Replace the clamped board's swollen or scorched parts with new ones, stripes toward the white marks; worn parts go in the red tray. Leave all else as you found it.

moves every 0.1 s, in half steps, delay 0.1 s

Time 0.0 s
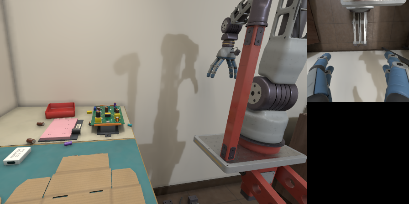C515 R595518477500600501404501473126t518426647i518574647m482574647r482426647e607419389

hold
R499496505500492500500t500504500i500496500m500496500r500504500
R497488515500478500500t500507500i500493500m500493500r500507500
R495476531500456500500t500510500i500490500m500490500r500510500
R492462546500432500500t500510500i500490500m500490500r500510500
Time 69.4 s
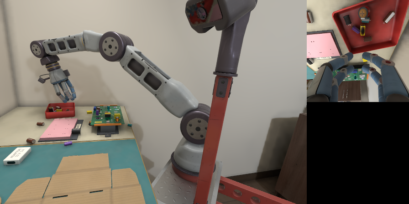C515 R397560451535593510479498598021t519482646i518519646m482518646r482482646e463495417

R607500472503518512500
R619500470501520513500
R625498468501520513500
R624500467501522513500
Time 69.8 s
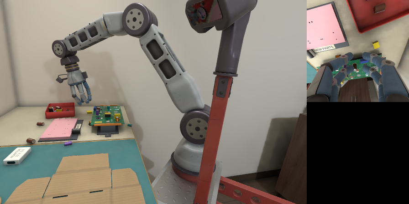C515 R420560445527596507492495600021t519482646i518519646m482518646r482481646e485472412

R624500467499522514500
R625502468498520513500
R625502468498520513500
R622500468498522513500t500499500
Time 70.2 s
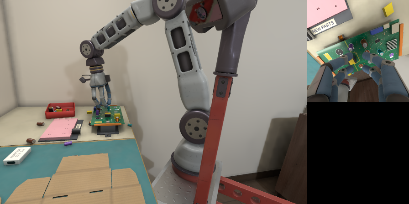C515 R446560439517598504508495600021t519482646i518519646m482519646r482481646e511457405

R621498469497522511500
R615502470497520511500
R600508474498518508500
R582518477497514506500
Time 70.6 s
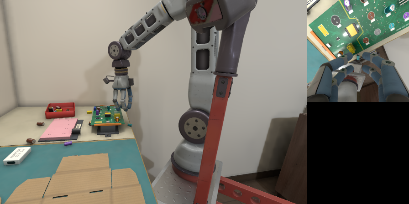C515 R470560432508600500524498597022t519481646i518519646m482519646r482481646e536451396

R555538486498510504500
R531550493
R512546497500502500500
R503530498
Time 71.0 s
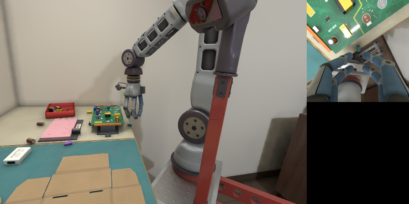C515 R481568429505600498530500596022t519481646i518519646m482519646r482481646e545450392

R500514500
hold
hold
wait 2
R497520502
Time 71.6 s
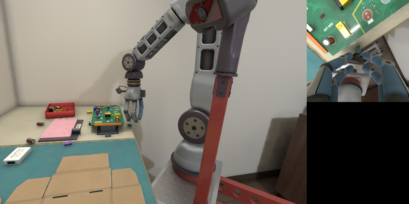C515 R481571429505600498530500595022t519481646i518519646m482519646r482481646e543450393

R496538505
R496542505
R499534503
R500520500
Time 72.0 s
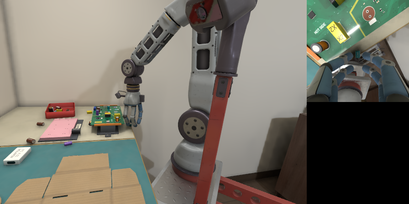C515 R480578430505600498530500595022t519481646i518519646m482519646r482481646e538451396

R500506500
Ri500501500
Rt500501500i500499500m500499500r500501500
Rt500504500i500496500m500496500r500504500
hold
Rt500504500m500496500r500504500
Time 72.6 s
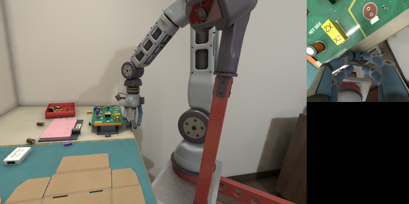C515 R480579430505600499530500595021t519482646i518518646m482518646r482482646e536451397

Rt500504500i500496500m500496500r500505500
Rt500504500i500496500m500496500
Rt500504500i500496500m500496500r500505500
Rt500504500i500495500m500495500r500505500
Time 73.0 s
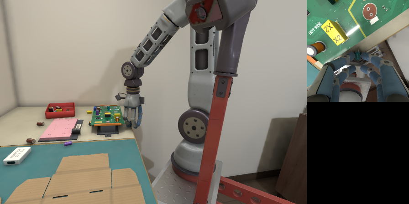C515 R480579430505600499530500595012t519487646i518515646m482513646r482487646e536451397

Rt500504500i500495500r500505500
Rt500499500i500499500m500495500r500505500
Rm500495500r500505500
Rt500503499i500495498m500498499r500502499
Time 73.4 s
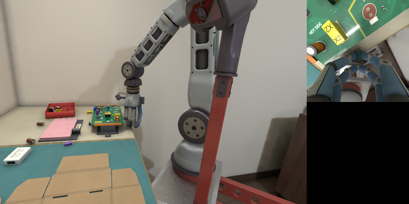C515 R480579430505600499530500595009t519489647i518514647m482508646r482493647e537451397

Rt500507498i500490497m500494497r500506497
Rt500508498i500489496m500493496r500507496
Ri500489496
hold
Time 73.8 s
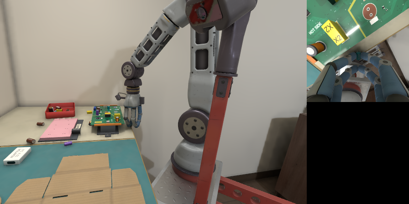C515 R480579430505600499530500595007t519490647i518513647m482507646r482494646e536451397

hold
R500484500
R500462500
R498448504500498500500
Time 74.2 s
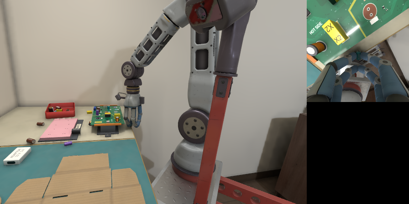C515 R480578430505600498530500595007t519490647i518513647m482506646r482494646e537451396

R494448510500496500500
R484462528500490500500
R471480549500484500500
R456492575500474500500
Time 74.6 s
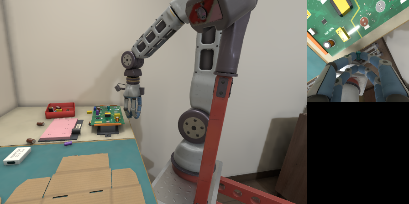C515 R479568433505600499526500596007t519490647i518513647m482506646r482494646e542450394

R446494594500468500500
R440496603500464500500
R439494605500464500500
R440494603501464502500
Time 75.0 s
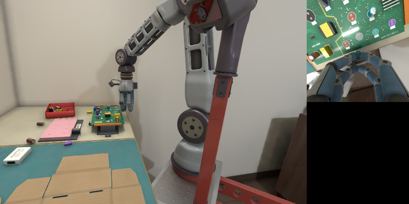C515 R468566451505600500505500600007t519490647i518513647m482506646r482494646e529452404

R444494598501466502500
R451496582500472500500
R461496567500478500500
R473496546503484501500
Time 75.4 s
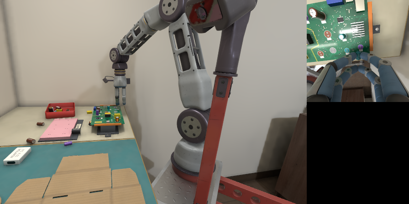C515 R456565472505600500481501598007t519490647i518513647m482506646r482494646e516458417

R484498528503490501500
R492500514
R499500505500498500500
R500500500
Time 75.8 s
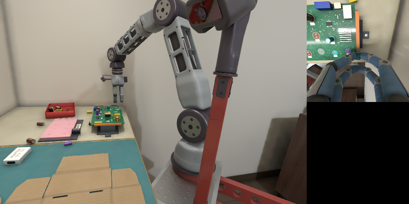C515 R452565479505600501473500596007t519490647i518513647m482506646r482494646e512460421

hold
hold
hold
R502510499
R503518498500498500500
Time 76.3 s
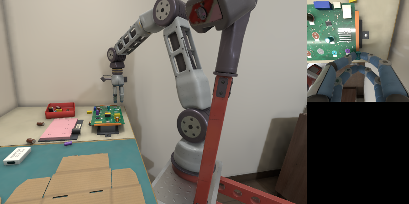C515 R452565479505600501472500596007t519490647i518513647m482506646r482494646e512460421

R503520498
R502514499
R500508500
Rt500507497i500491497
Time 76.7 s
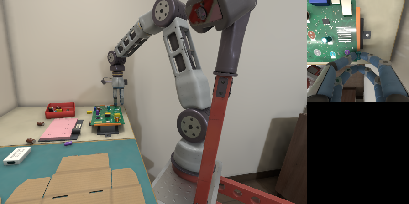C515 R453568479505600502471500596007t519490647i518513647m482506646r482494646e512460422

hold
hold
R500502500499500503500t500503499i500495499m500497499r500503499
R500504500499500505500t500499500i500499500m500499500r500501500
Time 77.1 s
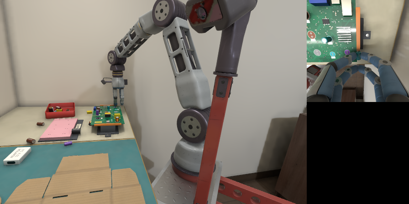C515 R452568479505600501471500596007t519491647i518513647m482506646r482494646e512460422

R502504499499500505500i500500499m500501500r500499500
R500502500499500505500t500499500i500501500
R500502500497500506500t500499500m500501500r500499500
R503502501496500509500t500501500m500500499r500500499
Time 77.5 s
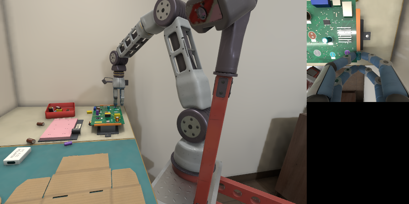C515 R452569479501600500471500596010t519489647i518515647m482508646r482493646e513460422

R503504501494500517500t500497500i500503500m500503500r500497500
R505506501491500528500t500493500i500507499m500508500r500491500
R507508500487502545500t500491500i500509499m500510501r500489501
R508508502483502558500t500494500i500505500
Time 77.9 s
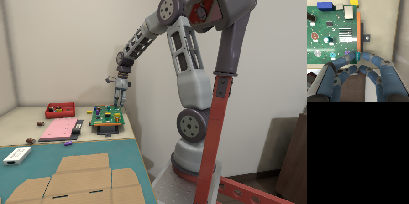C515 R453570479485599495471501596018t519484647i518519647m482512646r482488646e517459422

R506510503482500564500t500498499i500501500
R505514504483500566500i500497500m500502500r500498500
R502514503481502567500t500501500
R500516504480502569500i500497500
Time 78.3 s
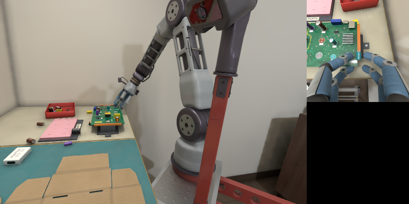C515 R453572479443580483472500596024t519481646i518521647m482518647r482482647e524458426

R499514505480500569500
R498514504484500563500
R498510504489502548500
R498504501494502525500
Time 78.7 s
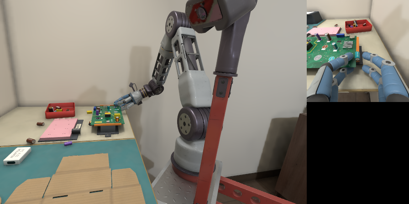C515 R452574479414544475472500596022t519481647i518519647m482518647r482482647e525466444

hold
hold
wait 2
R502504499
R504506495t500502500i500498500m500498500r500502500
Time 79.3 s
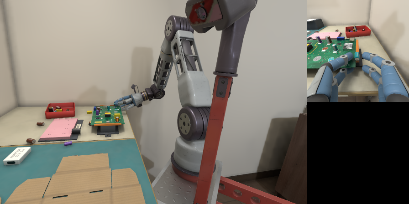C515 R452574479411538475473500596021t519481647i518519647m482518647r482482647e525469449

R504506495t500506500i500495500m500495500r500505500
hold
Rt500506500i500495500m500495500r500505500
Rt500506500i500495500m500495500r500505500
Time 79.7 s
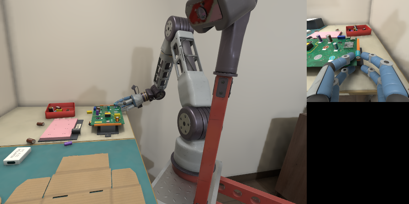C515 R453575478411538475473500596012t519487647i518515647m482514647r482485647e525470449

Rt500506500i500495500m500495500r500505500
Rt500500499i500499500m500495500r500505500
Ri500500499m500495500r500506500
Rm500495500r500506500
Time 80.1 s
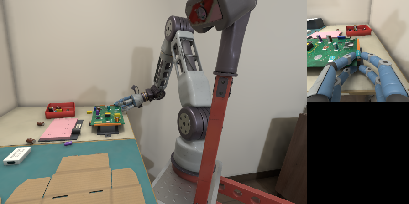C515 R453575478411538474473500596010t519488647i518514648m482509647r482491647e525470449

Rt500505499i500494498m500497499r500503499
Rt500509498i500489497m500493496r500507496
Rt500510497i500487496m500491495r500508495
hold
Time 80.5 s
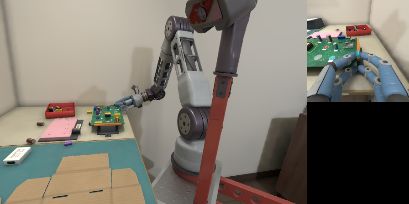C515 R453575478411538474473500596008t519490647i518513647m482506646r482494646e525470449

Ri500487495
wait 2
R512492505t500513494i500481492m500486493r500514493
R526484508t500518491i500474487m500479488r500521488
R533480509502502496500i500473487
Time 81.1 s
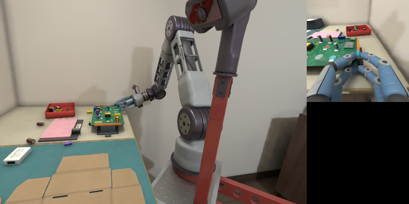C515 R455574479411538475473500596007t519490647i518513647m482506645r482494646e526469449

R533480509507502489500t500518491m500479488r500521488
R526472505514502476500
R517464502518506464500
R509466495512508458500
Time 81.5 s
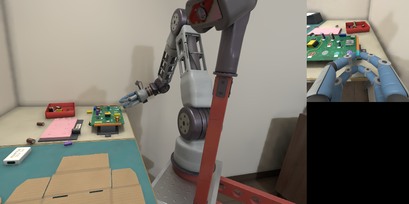C515 R461569480416550479474497597006t519490647i518512647m482505645r482495645e530464441

R504472491500512456500
R496482481483520455500
R491488473471528450500
R486492469465532449500
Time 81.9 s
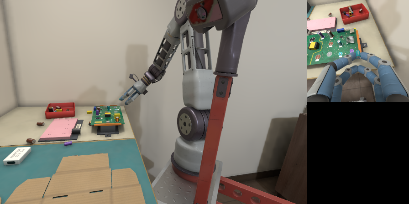C515 R461565478434574485486508599006t519490647i518512647m482505645r482495645e532456423

R486492469467536448500
R488492468469538447500
R488492468472540445500
R487494466476542442500
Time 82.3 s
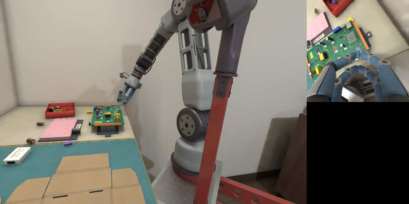C515 R459563471461590479519530594006t519490647i518512647m482505645r482495645e529455418

R484494465479546440500
R484492465481550437500
R485494462487550434500
R487494466492544440500
